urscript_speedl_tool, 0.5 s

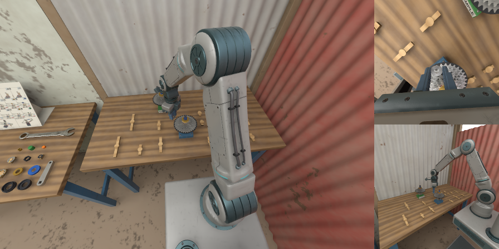R -80 577 509, -1 100 0, 47 0 88, 25. Base. Head -7 52. Camera 732, 0 79 61, 100 0 0

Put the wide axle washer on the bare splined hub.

speedl(in_tool([-0.115, 0.027, -0.089, -0.01, -0.01, -0.68]), a=5)
rq_move(255)
set_base([0.000, 0.000, 0.000])
set_head([0.00, 0.00])
